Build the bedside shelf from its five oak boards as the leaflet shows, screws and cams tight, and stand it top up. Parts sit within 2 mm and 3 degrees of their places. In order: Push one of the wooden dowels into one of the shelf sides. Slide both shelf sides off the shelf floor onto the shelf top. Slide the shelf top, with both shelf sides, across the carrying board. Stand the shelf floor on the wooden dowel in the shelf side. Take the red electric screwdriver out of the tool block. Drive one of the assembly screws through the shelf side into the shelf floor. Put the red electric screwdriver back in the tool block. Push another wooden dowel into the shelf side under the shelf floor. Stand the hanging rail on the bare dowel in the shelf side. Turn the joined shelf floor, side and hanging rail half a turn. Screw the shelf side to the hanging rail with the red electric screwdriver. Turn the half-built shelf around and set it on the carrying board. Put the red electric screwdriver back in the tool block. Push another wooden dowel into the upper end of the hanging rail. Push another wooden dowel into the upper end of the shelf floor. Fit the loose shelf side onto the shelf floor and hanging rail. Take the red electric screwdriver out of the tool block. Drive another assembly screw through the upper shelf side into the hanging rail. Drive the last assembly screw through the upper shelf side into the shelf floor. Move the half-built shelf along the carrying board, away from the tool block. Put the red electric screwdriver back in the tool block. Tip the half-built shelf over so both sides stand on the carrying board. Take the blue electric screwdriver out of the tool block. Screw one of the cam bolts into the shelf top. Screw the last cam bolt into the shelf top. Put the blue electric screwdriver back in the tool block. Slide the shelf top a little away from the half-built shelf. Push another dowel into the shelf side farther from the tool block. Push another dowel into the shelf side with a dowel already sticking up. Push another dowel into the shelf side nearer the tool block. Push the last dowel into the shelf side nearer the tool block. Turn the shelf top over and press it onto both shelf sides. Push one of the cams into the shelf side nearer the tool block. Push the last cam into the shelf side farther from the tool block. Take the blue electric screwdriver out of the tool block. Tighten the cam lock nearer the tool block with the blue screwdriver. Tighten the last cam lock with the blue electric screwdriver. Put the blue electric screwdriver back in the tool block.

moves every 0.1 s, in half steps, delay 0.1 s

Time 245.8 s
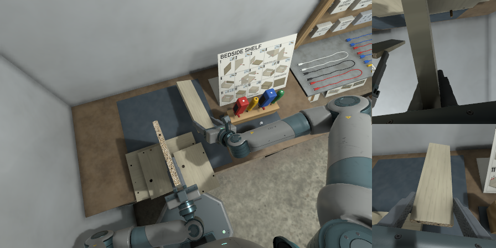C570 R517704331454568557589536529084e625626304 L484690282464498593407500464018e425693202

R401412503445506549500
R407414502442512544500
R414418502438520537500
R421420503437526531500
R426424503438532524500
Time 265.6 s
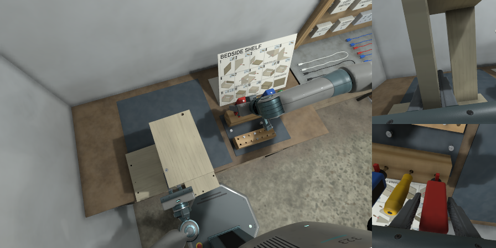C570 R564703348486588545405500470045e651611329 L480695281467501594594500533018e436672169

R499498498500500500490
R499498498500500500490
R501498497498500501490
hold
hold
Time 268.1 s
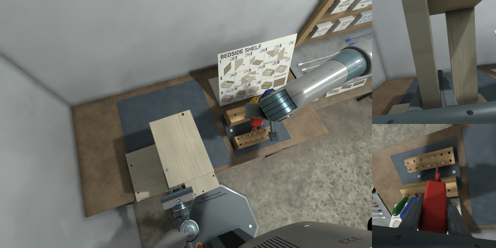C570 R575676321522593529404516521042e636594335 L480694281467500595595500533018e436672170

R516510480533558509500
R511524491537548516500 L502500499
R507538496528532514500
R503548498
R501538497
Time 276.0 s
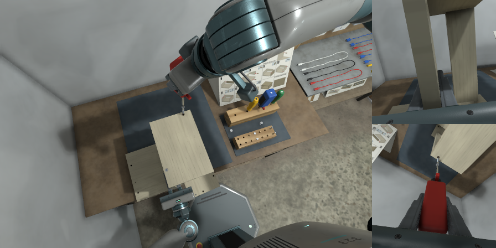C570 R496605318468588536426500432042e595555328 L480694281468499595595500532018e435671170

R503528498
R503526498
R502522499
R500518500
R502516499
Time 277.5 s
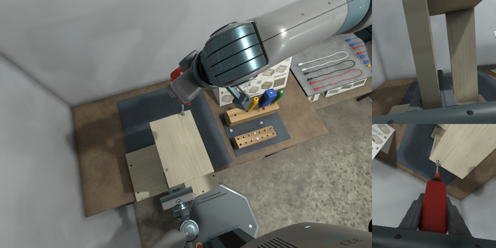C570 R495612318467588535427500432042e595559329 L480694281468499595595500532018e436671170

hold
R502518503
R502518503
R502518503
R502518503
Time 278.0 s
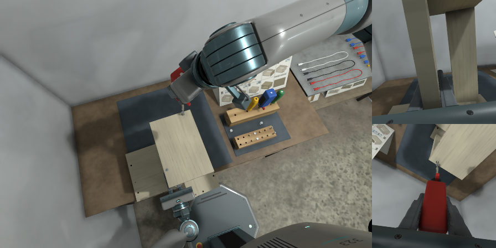C570 R495613318467588534427500431042e595560329 L480694281468499595595500532018e436671170

R502518503
R502518503
R502518503
R502518503
R503518505
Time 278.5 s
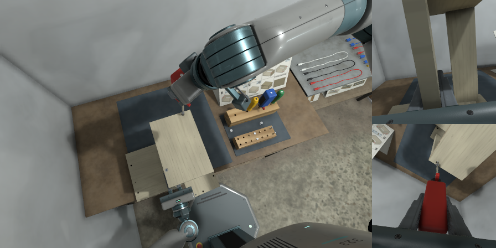C570 R495613318467588534428500431042e595560329 L480694281468499595595500532018e435671170

R503518505
R503518505
R503518505
R503518505
R503518505
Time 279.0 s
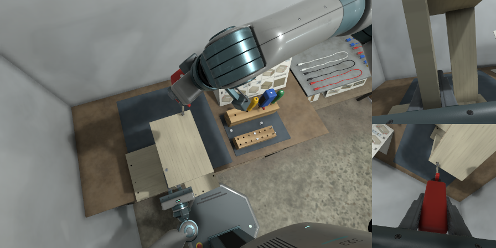C570 R495614318467588534428500431042e595561330 L480694281468500595595500532018e435671170

R502518503
R501518506
R503518505
R503518505
R503520505
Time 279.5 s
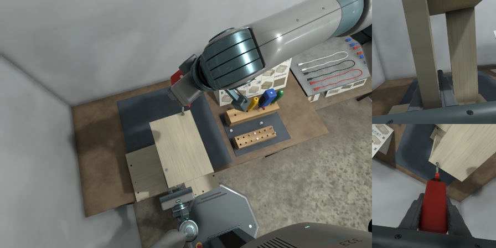C570 R495615318467588534428500430042e595561330 L480694281468500595595500532018e435671170

hold
R503520505
hold
R503520505
R503520505
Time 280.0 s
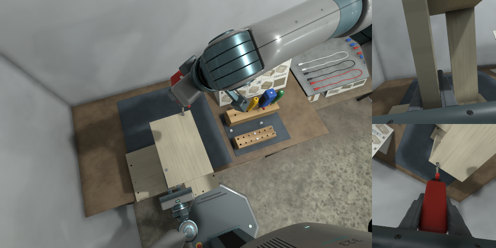C570 R495615318467588534428500430042e595562330 L480694281469500595595500531018e435671170

R503520505
R503520505
R503520505
R503520505
hold
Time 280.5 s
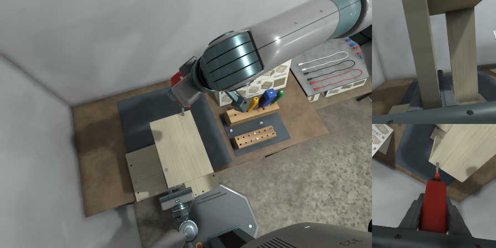C570 R495616318467588534428500430042e595562330 L480694281469500595595500531018e435671170

hold
hold
hold
hold
hold
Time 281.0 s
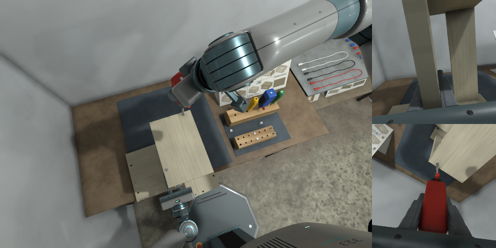C570 R495617318467588534429500430042e595563330 L480694281469500595595500531018e435671170

R503514505
R503516505
hold
R503516505
R503516505
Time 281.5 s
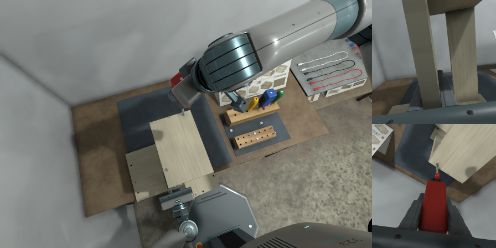C570 R495617318467588533429500430042e595563330 L480694281469500595595500531018e435671170

R503516505
R503516505
R503516505
R503518505
hold
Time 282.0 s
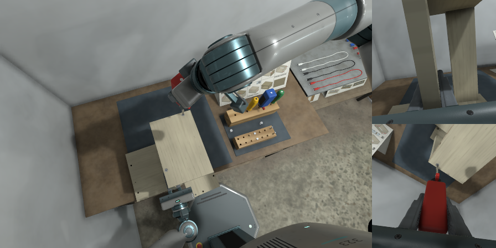C570 R495618318467588533429500429042e595563330 L480694281469500595595500531018e435670170

R503518505
hold
hold
R504508503501506502500
R504498500501502502500
R504496500
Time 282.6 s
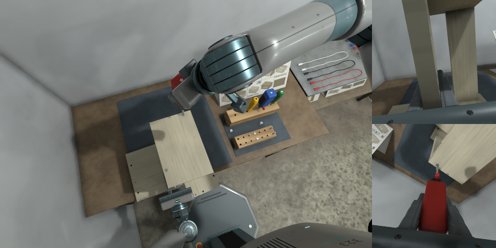C570 R495618318466588533430500428042e595564330 L480694281469500595595500531018e435670170

hold
hold
hold
hold
R504486500500504500500
R504472500
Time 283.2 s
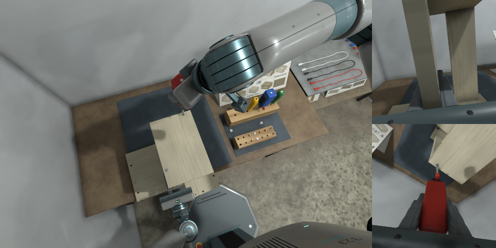C570 R495618318466588533431500428042e596564330 L480694281469500595595500531018e435671170

R503448498e499464489
R508434498
R527460508503504501500
R551500522502508499500
R578546536502514499500
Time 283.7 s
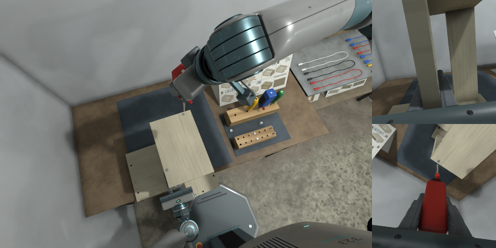C570 R499610320467588535428501431042e599558329 L480694281468500595595500532018e436671170

R594580544499516498500
R603600545499518498500
R605606544498518497500e588568522
R606606541498520497500e587566515
R607606539498520497500e588564510
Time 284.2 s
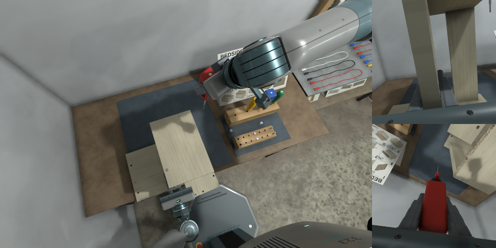C570 R520631330473588538419501441042e617571335 L480694281468500595595500532018e436671170

R607606539498520497500e588568506
R607606539499520498500e590570500 L502496499
R607606539499520498500e591570495 L502476499500500500500
R608604538500520500500e592574487 L502454499
R609604535500522500500e596572483 L503428501501502502500
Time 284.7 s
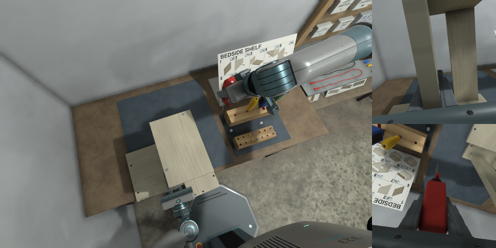C570 R540653339480589541412502452042e633583335 L480694281468501595595500532018e435671170

R608602533501522502500e595572477 L505412504508502507500
R603600532504522503500e584566473 L511414528510502522500
R594598528505522504500e580566471 L519428554502500540500
R569588521e555556476 L527434581493500557500
R541574511501510502500e528548484 L531436595492500564500
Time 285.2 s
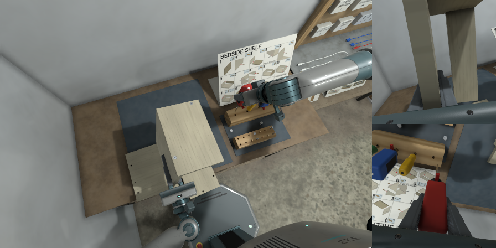C570 R563678347485588545405500468042e655601329 L483679289468502595592526530018e434672177

R518544504e509530492 L531446600490500568500
R505518497e499514498 L532458597488502569500
Re500502500 L532474594487502567500
L533488591487502567500
L535506591490500568500e527508602
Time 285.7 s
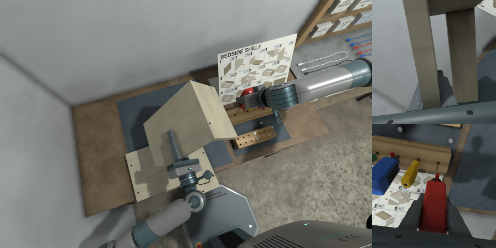C570 R565684348486588546405500470042e657605328 L489673311469502595562576519018e439677200

L536518588488500569500
R501498497 L537526587487500567500
L535526583484502566500
L538512580484502566500e529492589
L538494575485502568500e525484594
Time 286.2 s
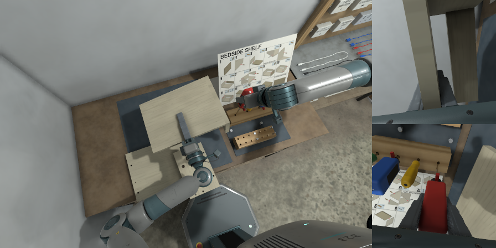C570 R565684348486588546405500470042e656605328 L497680330469501595509600502018e446677220

L539468572485500568500e525478598
L540452571487502567500e524472596
L541440569486502570500e524466596
L543440563486502570500e525460594
L542446559486500570500e528458590
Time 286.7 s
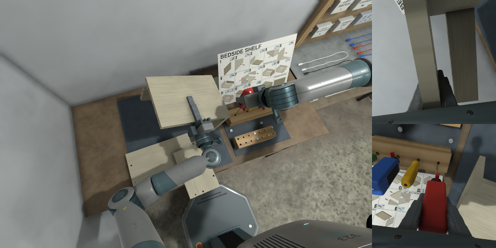C570 R565684348486588546405500470042e657605328 L505673347469501595454587484018e451671242

L543456556486500570500
L545472555485502571500
L544490553483502572500e535462574
L545508551483502572500e539464570
R500494496 L544520549483500572500e545466564
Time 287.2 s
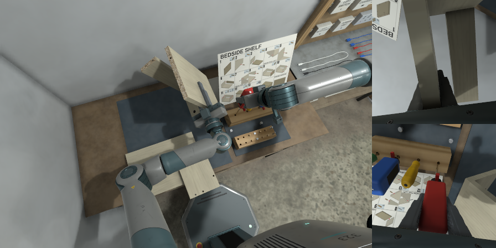C570 R565684348486588546405500470042e657605328 L515670360469501595415546472018e459662259

L542530545483500572500
L540536542484500566500
L529542527488502548500
L517544513495500528500
L504546500499500514500e522508502
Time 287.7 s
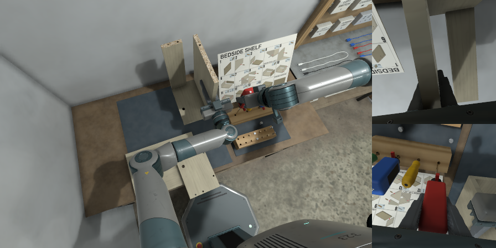C570 R565684348486588546405500470042e657605328 L523680369470501595405503470018e469659268

L499542494
L499524494
hold
L500494496
hold
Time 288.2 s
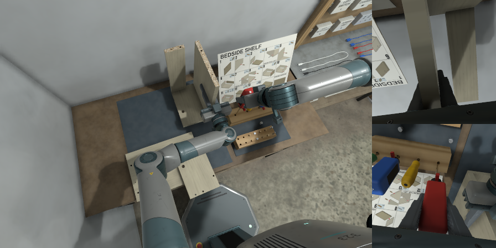C570 R565684348486588546405500470042e657605328 L523687369469502595405502469018e471661267

hold
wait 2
R497494495
R494492494
hold
R496494493
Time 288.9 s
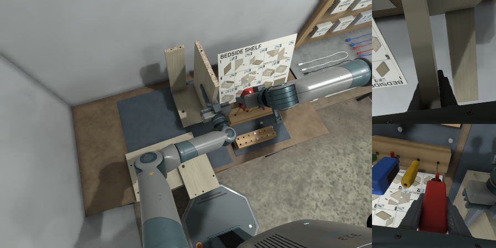C570 R565684348486588546405500470042e656605328 L523687369469502595405502469018e471661267

hold
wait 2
L500506496
L498522497
L499538494
L497536495
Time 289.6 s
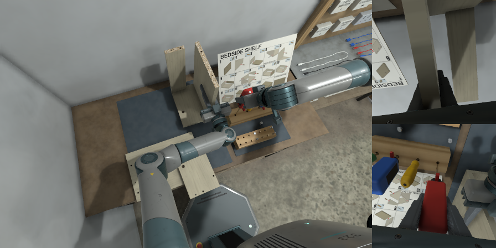C570 R565684348486588546405500470042e656605328 L523690369470501595405502470018e473663266

L499520494
L500510496498500505527
L497504495498500501500
hold
L497504495
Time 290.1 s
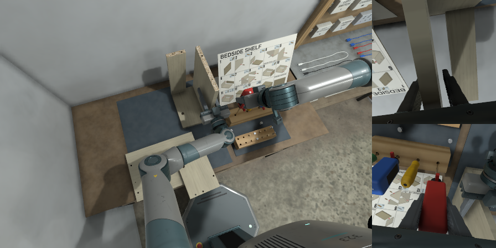C570 R565683348486588546405500470042e656605328 L523694369470501595405500470045e474664265

hold
hold
hold
hold
hold
hold
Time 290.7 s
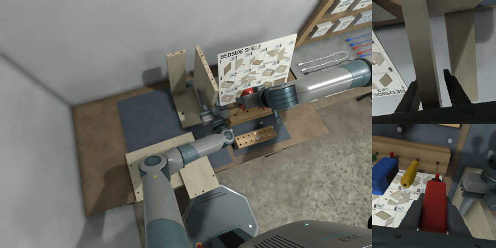C570 R565684348486588546405500470042e656605328 L523695369469501595405500469045e474665265

hold
hold
R499496498
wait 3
R498510497
R497528495
R497548495
R498556497e494534497
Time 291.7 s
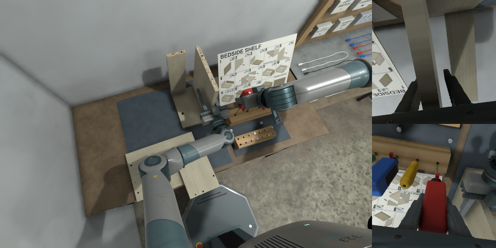C570 R565687348486588546405500470042e655608328 L523695369469501595405500469045e474665265

R498560497e494534497
R498558497e494532497
R500552496e495530496
R498540497e495526496
R500522496e496516497
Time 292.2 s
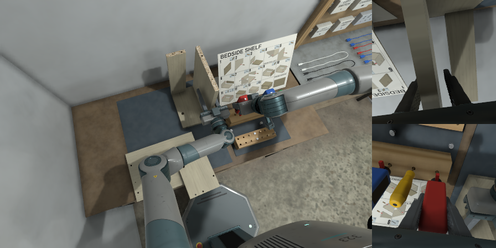C570 R565700348486588546405500470042e654616327 L523695369469501595405500469045e474665265

R498510497500498500516e497506499
hold
hold
hold
R501494497
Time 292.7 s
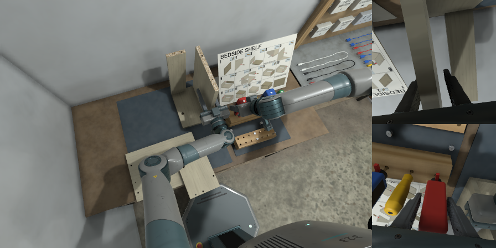C570 R564703348485588545405500469058e654616327 L523695368469501595405500469045e474665265

R501474497
R500448496
R498418497
R498396497e506436510
R499384494500502500500e506428510
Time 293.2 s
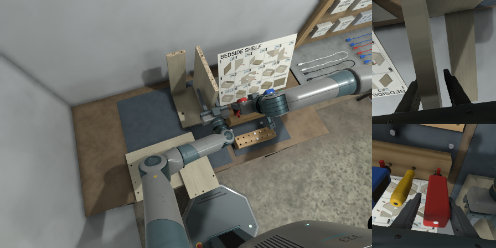C570 R565693348485588545405500469058e656610328 L523695369469501595405500469045e474665265

R502390483496506500500e505430509
R512430445483524503500e498462505
R522482405470542503500e491496505
R536544388467554503500
R544586395469560499460
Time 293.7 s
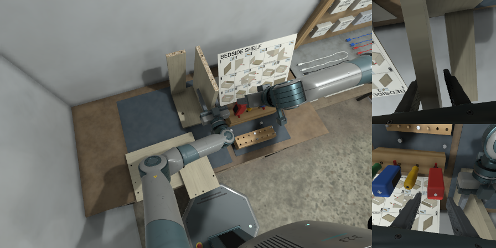C570 R567678338490592537401495485058e655603329 L523695368469501595405500469045e474665265

R551614412477562497460
R554622424486562496481e490592483
R556618425496558493500
R554604424502550495500
R545580429505538493500
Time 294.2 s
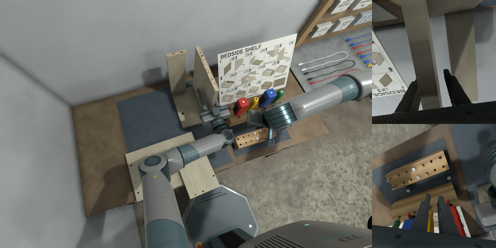C570 R579703320507596526405498531017e654624325 L523695369469501595405500469045e474665265

R535556444506526494500
R521532463504514495500
hold
hold
hold
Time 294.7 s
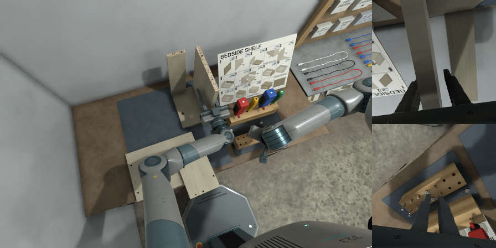C570 R585713311514595528411500545017e653632322 L523695369469501595405500469045e474665265

R499520498500502500500e497504499
R497540499
R497552499
R496550497
R499542498
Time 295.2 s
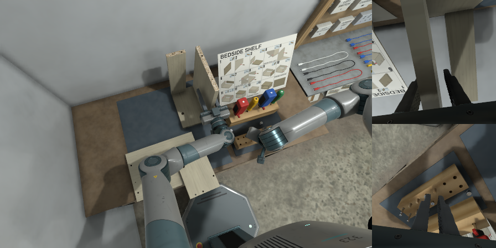C570 R585719311514595527411500546017e652636320 L523695369469501595405500469045e474665265

R501534497
R499520498
hold
hold
hold
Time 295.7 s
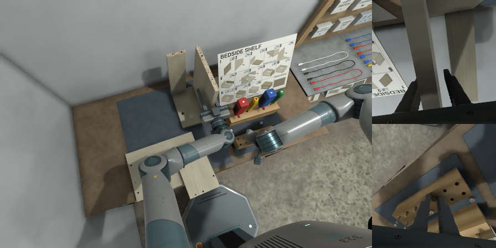C570 R585725311514595527411500546017e652638319 L523695369469501595405500469045e474665265

R498498497500500500484
hold
hold
hold
hold
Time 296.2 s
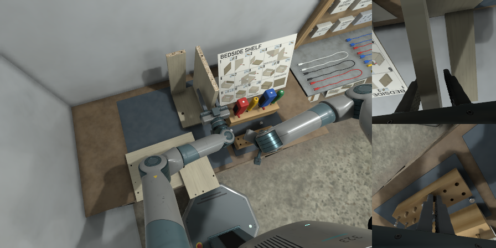C570 R585725311514595527411500546006e652638319 L523695369469501595405500469045e474665265

hold
R499472498e499482510
R499446498e502470515
R499418498e502458520
R496406500e498454522
R478400515500496500500e486446528
R457400533498492501500e471438535 Le501494506
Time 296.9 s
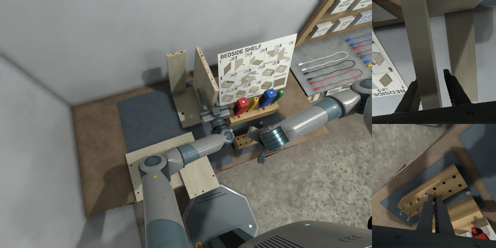C570 R584711311513595527411499546006e652630323 L523695369469501595405500469045e474665265

R434398553498488501500e458430540
R420394566498488501500e449426540
R415390573499486503500e447422537
R417388577499486503500
R422386581501484502500
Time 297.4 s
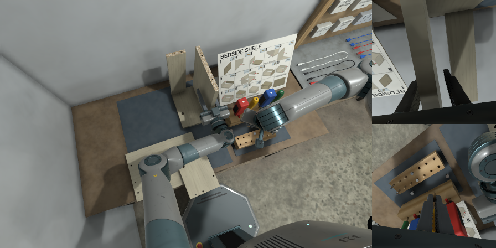C570 R569689324510596527407499538006e642614331 L523695369469501595405500469045e474664265

R425386583501484502500
R425388586503482501500
R424390589503482501500e454426517
R421394593503480501500e448430513
R420398594503476501500e444432511
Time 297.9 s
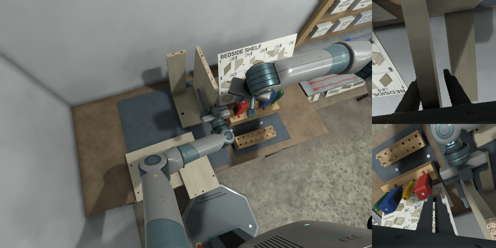C570 R553665343506596528403498526006e631597335 L523695369469501595405500469045e474664265

R411408594503472501500
R402418592501468502500 L501498493
R388432591499466503500 L506496474
R379448587499462503500 L514498448
R371468584499460503500e384484494 L522498421e495520475
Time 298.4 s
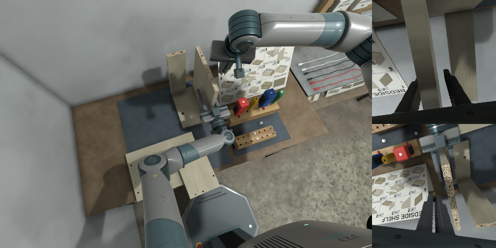C570 R532647364499596527400498503006e614587336 L523695366470501595405500470045e473665264

R368482584502460503500e374490488 L528498404e498524471
R372496586505464502500 L531496396e499526470
R386506583509468500500 L532498397e503528469
R424508557509478500500 L522496428
R463504528 L511498462
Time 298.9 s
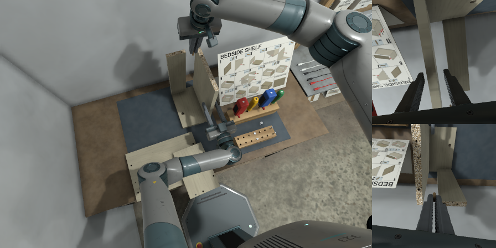C570 R504644383491596526403498476006e587586332 L530695346470502595405500470045e472671257

hold
L505498497
hold
hold
hold
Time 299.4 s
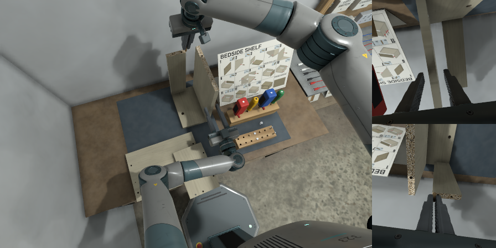C570 R502645385490595528404498473006e586586332 L531695344469501595405500469045e473671257

R500500496
hold
hold
hold
R483502514502496499500 L513498463
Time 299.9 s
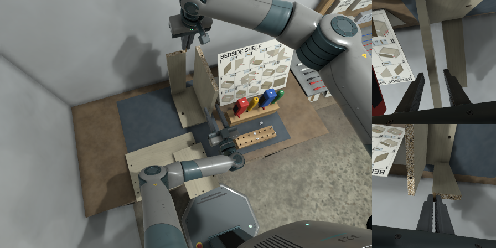C570 R502645385490595528404498473006e586586332 L531695344469501595405500469045e473671257

R466506529503492498500 L525494431501502497500e503534457
R466504526 L543476425504516486500e487530452
R481500511503496498500 L554452449510532474500e463506470
L565428477515548462500e442478498
L574418493517556456500e434462514
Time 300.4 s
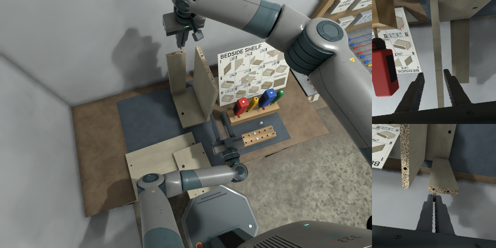C570 R496646389491595529405500469006e578586329 L540688333485500599402514485045e468674250

L579410497517562456500e430450523
L583406492515564457500e432442527
L584404482512570464500e430432530
L584406473509572467500e428426531
L576418464503576477500e423412534
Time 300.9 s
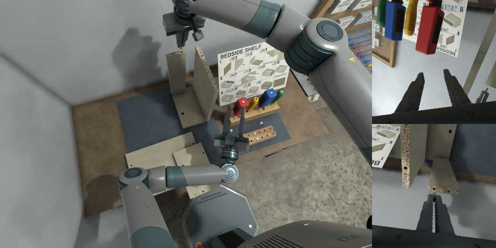C570 R497646389491595529405500469006e578587329 L557669331531488594415542533045e454662256

L568432457499578487500e420400533
L551456455491580500500
L531482453486578512500
L501512456478572526500
L472540458472564536500
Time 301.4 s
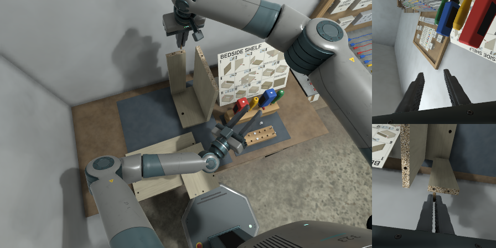C570 R497646389491595529405500469006e578587329 L567660322577494564446547570045e436639261

L438564471468552545500
L411582484468542553500
L385592500470530556500
L371596511472518557500
L365594517475510553500
